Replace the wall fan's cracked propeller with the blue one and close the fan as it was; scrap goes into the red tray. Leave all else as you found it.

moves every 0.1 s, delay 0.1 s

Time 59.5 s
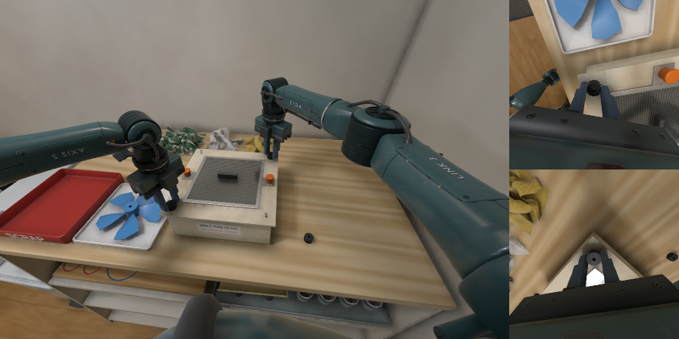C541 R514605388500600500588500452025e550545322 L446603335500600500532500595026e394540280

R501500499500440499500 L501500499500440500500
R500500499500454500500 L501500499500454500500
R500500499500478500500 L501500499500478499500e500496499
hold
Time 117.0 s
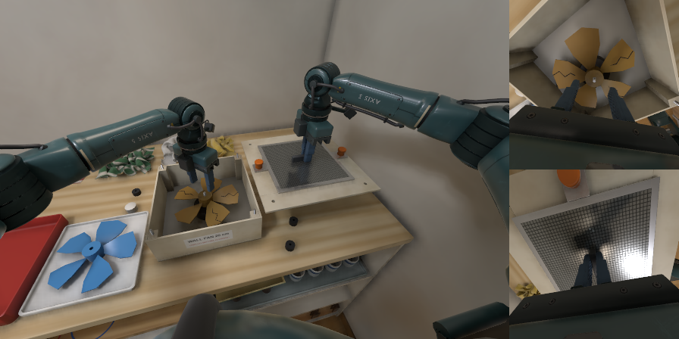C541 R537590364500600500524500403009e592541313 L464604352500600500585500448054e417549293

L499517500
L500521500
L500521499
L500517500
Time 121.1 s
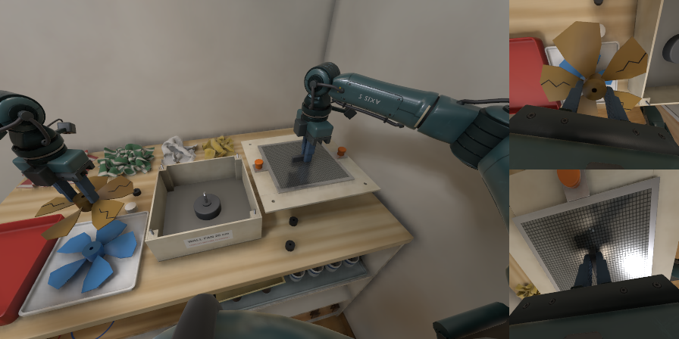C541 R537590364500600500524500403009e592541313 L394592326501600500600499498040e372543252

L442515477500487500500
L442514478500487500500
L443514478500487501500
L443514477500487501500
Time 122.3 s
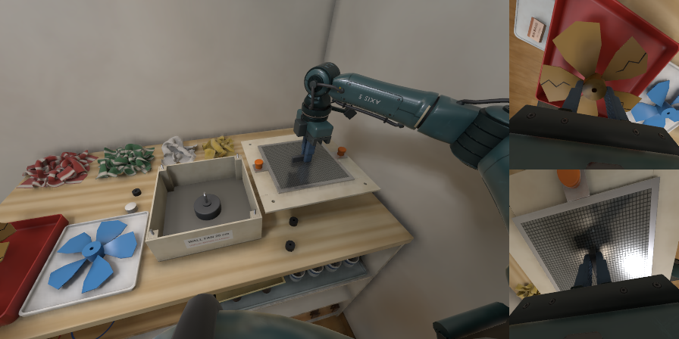C541 R537591364500600500524500403009e592541313 L333611303500600500589500545040e367547236

hold
hold
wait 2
L501500500
hold
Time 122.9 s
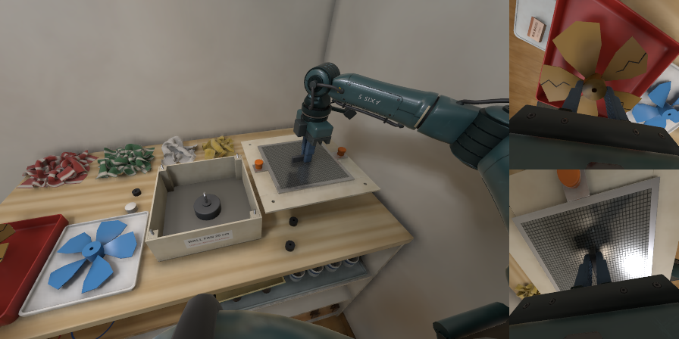C541 R537591364500600500524500403009e592541313 L333611303501600500589500545040e367547236

hold
L500500500
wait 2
L501504500
L501510501
L501519501
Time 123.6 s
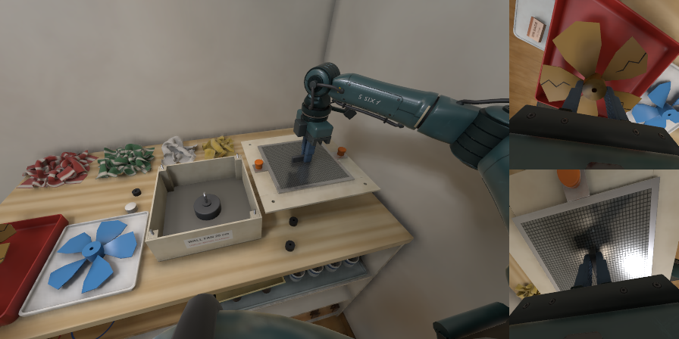C541 R537591364500600500524500403009e592541313 L333612303501600500589500545040e367548237

L502526501
L502526501
L501522501501500501500
L500516501
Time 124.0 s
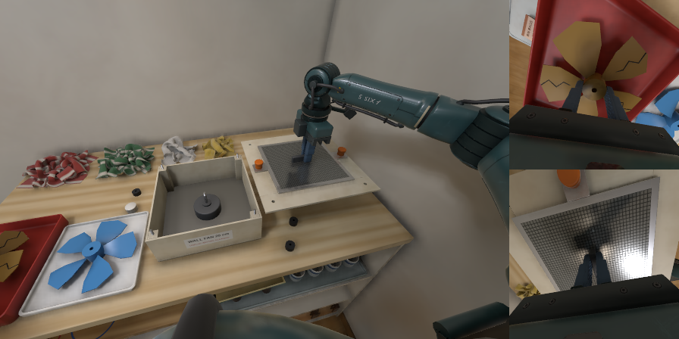C541 R537591364500600500524500403009e592541313 L334623304500600500589500545040e368552238

L500511500
L500506500
L500503500
L500502500
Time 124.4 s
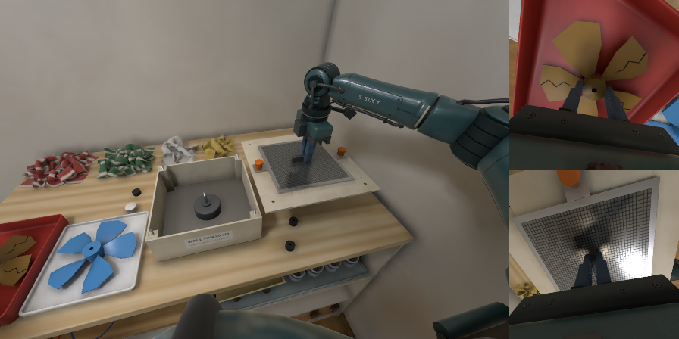C541 R537591364500600500524500403009e592541313 L334627304500600501589500545040e368553239

hold
hold
L500503500499500500514
hold
hold
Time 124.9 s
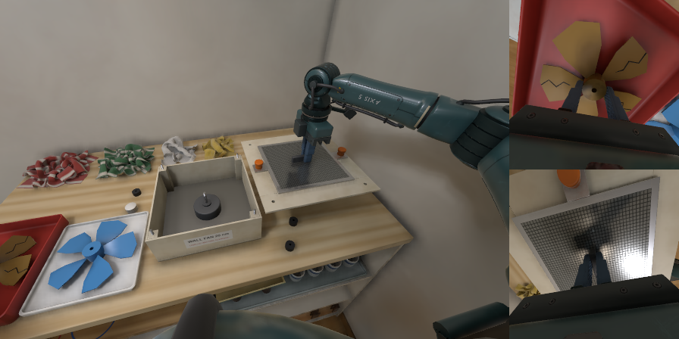C541 R537591364500600500524500403009e592541313 L334627304500600500589500545050e369553240

L500501499
L500497499
L500490499
L503480501500501500500
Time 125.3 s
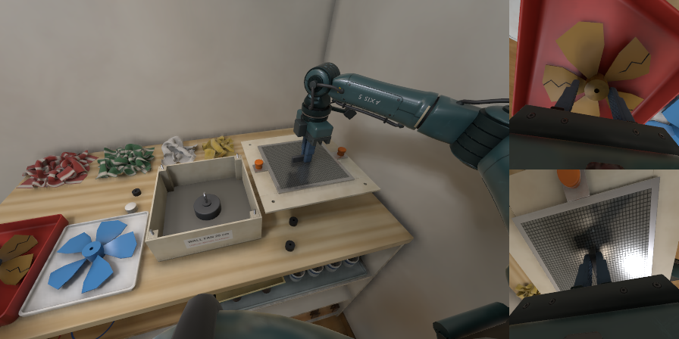C541 R537591364500600500524500403009e592541313 L334626304500600500589500545054e368552239

L510471502501503500500
L522469504500508500500
L537474507500513500500
L550481509500517500500
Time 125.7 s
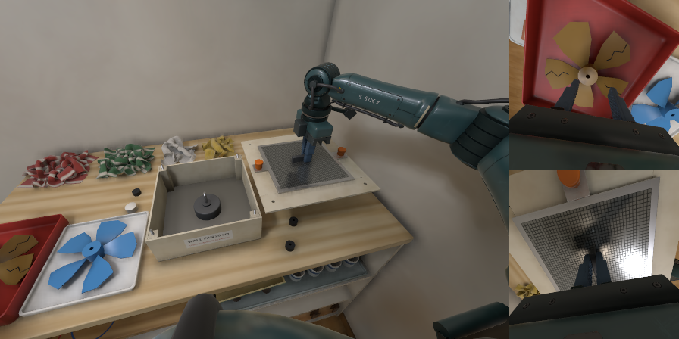C541 R537591364500600500524500403009e592541313 L344614306500600500594500535054e367548234

L556486510500519500500
L559490511500520499500
L560494512500520499500e501496509
L561500512499520499500
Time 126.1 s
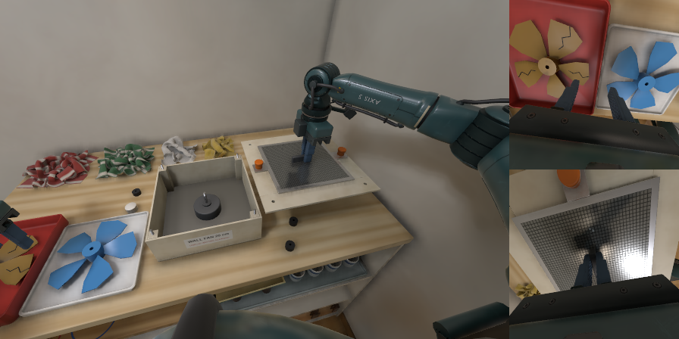C541 R537590364500600500524500403009e592541313 L369608310499600501600501505054e367546235

L561504511499520499500
L556507510500519499500
L547507508500516500500
L533507506500511500500
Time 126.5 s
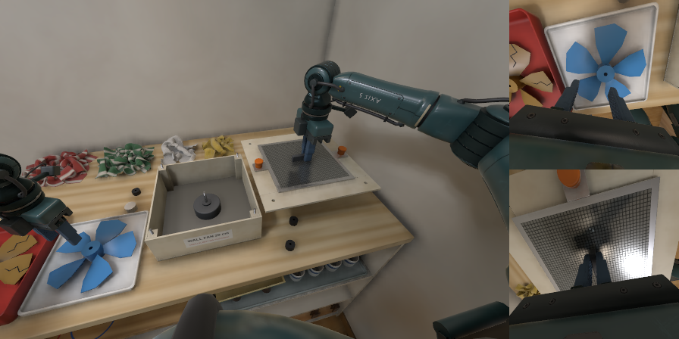C541 R537590364500600500524500403009e592541313 L393610315499600500597501478054e369548244

L518506503500506499500
L507503501
L502501500
hold
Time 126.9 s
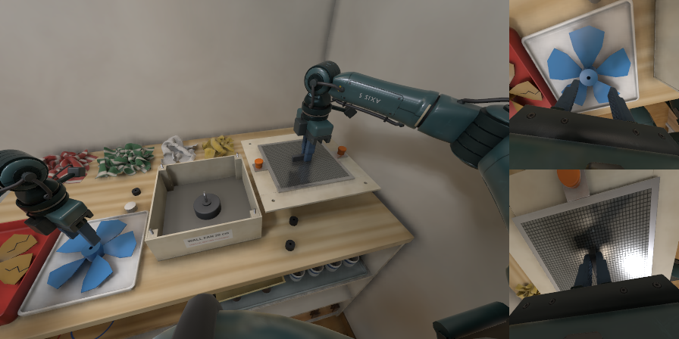C541 R537590364500600500524500403009e592541313 L398612315500600500596500472054e370549246

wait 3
L499500500
hold
L499500499
hold
hold
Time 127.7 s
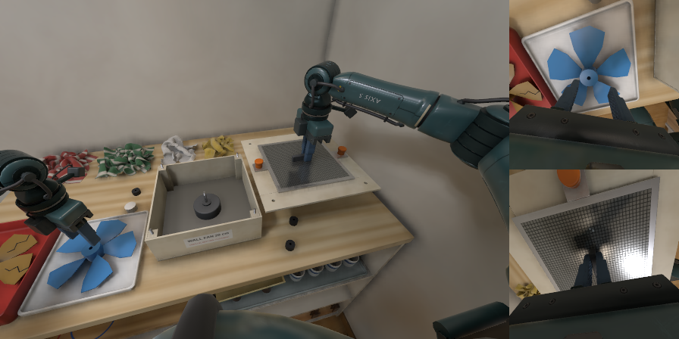C541 R537590364500600500524500403009e592541313 L398612315500600500596500473054e370549246

hold
L497504501
L494509501
L493517501
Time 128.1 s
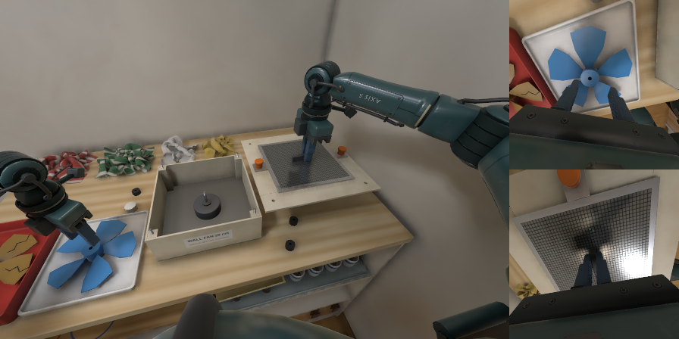C541 R537590364500600500524500403009e592541313 L397614316500600500596500472054e370549246

L494523500
L497524500
L498520500
L499514500
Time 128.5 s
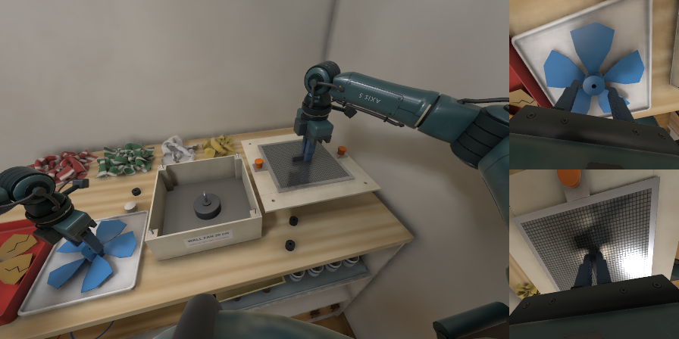C541 R537590364500600500524500403009e592541313 L395624316500600500596500472054e371553246

L500508500
hold
L500501500
L500500500500500500460
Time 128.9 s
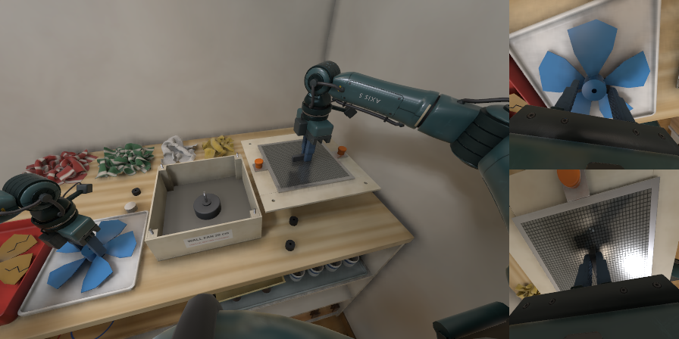C541 R537590364500600500524500403009e592541313 L395626316500600500596500473054e371553246

L500500500500500500460
L500500500500500500460
L500500500500500500460
L500499499500500500490
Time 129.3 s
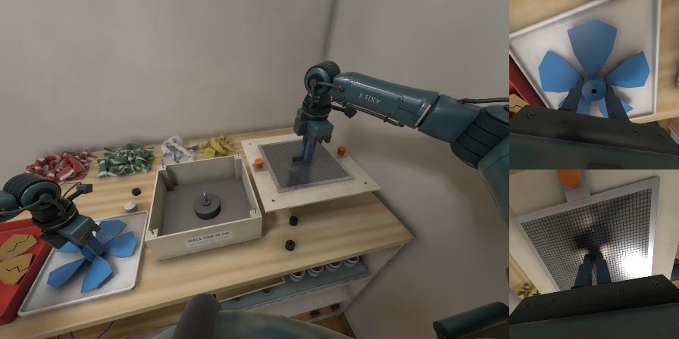C541 R537590364500600500524500403009e592541313 L395626316500600500596500473041e371553247

L500499499500500500490
L500500500500500500490
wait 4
L500496500
L500491500
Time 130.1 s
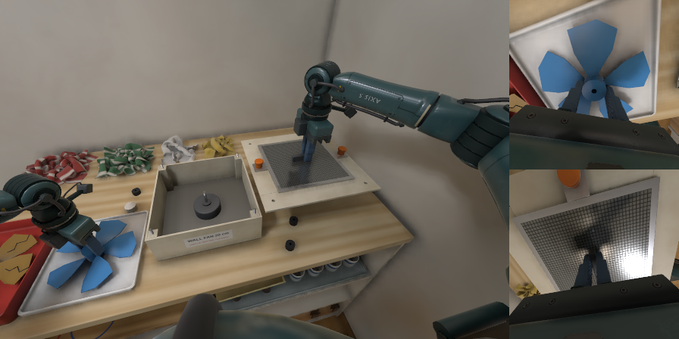C541 R537590364500600500524500403009e592541313 L395626316500600500596500472041e371553246

L500480500
L500468500
L500457500
L502451501
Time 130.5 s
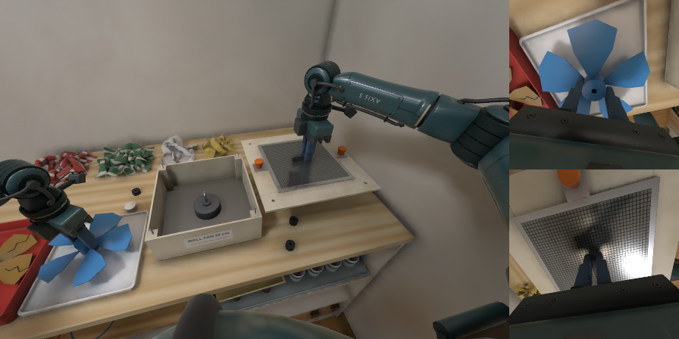C541 R537590364500600500524500403009e592541313 L395613316500600500596500472041e370549245

L510450505500502500500e501481507
L519454510500503500500
L531464517500504501500
L540475522500505500500
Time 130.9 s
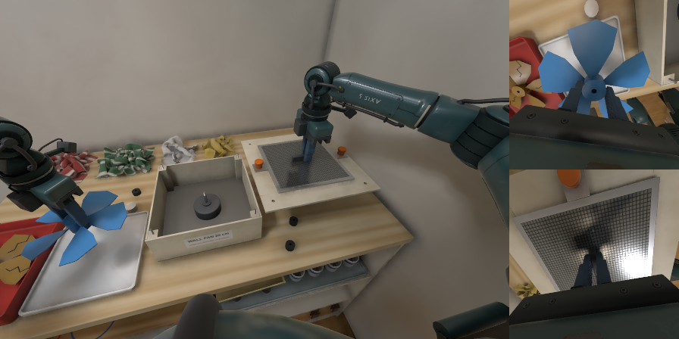C541 R537590364500600500524500403009e592541313 L403593320500600500595500469041e372543252

L547486526500506500500
L551493528500506500500
L553497528500506500500
L553498528501506500500
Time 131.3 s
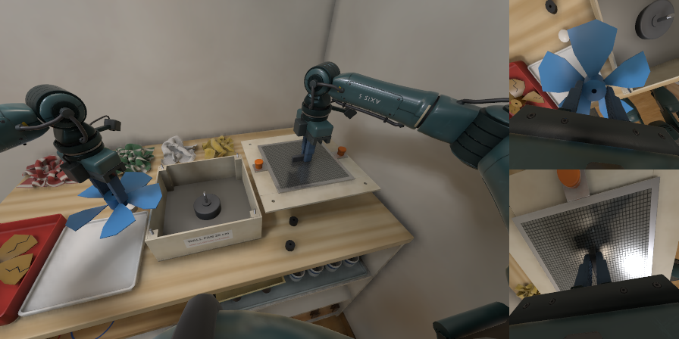C541 R537590364500600500524500403009e592541313 L425589332500600499592500460041e383542270

L553499529501506500500
L553499529501506500500
L553498528501506500500
L551498527500506500500
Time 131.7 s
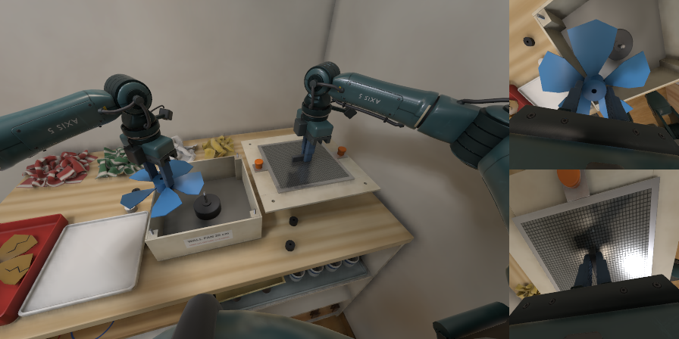C541 R537590364500600500524500403009e592541313 L449589344499600500588500452041e402541286

L542500523500505500500
L532502518501504499500
L518503510
L507503504
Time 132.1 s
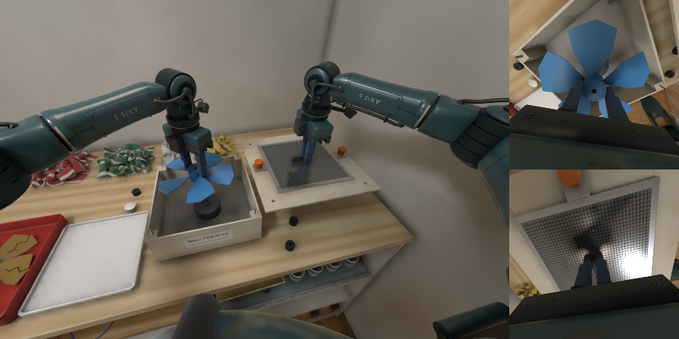C541 R537590364500600500524500403009e592541313 L463590352500600500585500447041e417541293

hold
hold
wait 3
L500504500
L500511500
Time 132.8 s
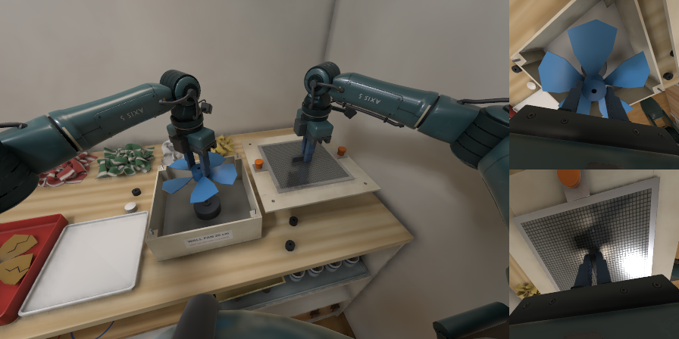C541 R537590364500600500524500403009e592541313 L464590352500600500585500447041e417542293

L499520500
L499526499
L500526500
L500522500
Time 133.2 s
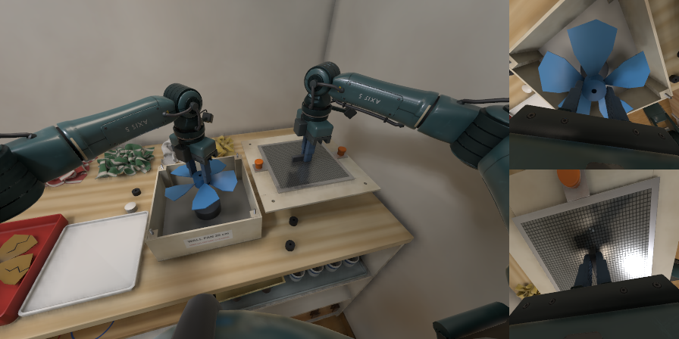C541 R537590364500600500524500403009e592541313 L464600352500600500585500447041e417547293

L500516500
L499511499
L500506500
L500503500
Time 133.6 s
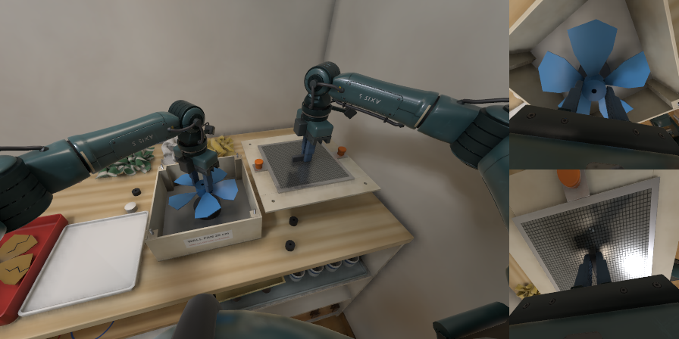C541 R537590364500600500524500403009e592541313 L463606352500600500585500447041e417549293

L500501500500501501500
hold
L500499499500500500500
hold
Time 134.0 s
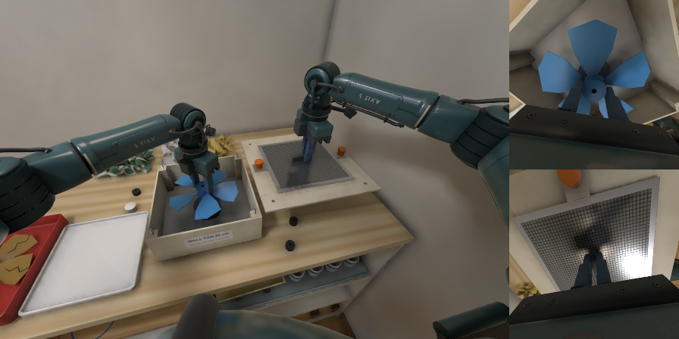C541 R537590364500600500524500403009e592541313 L464607353499600500584500446041e417549293

hold
L500501500
L500503500
L500505500
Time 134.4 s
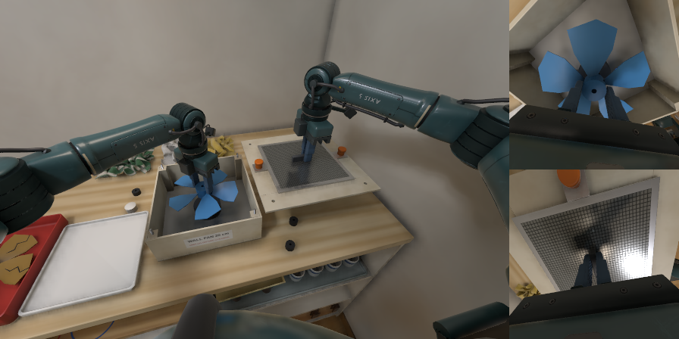C541 R537590364500600500524500403009e592541313 L464607353500600500584500446041e417550293

L500506500
L500505499
L500505499
hold
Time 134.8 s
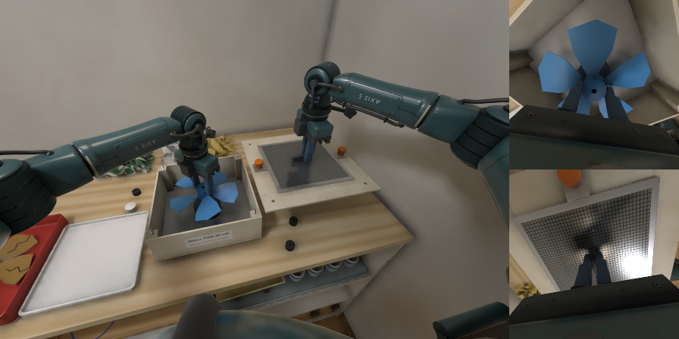C541 R537590364500600500524500403009e592541313 L464609353500600500584500446041e417550293

hold
L499504501
L498503503
L497502502
L496502500
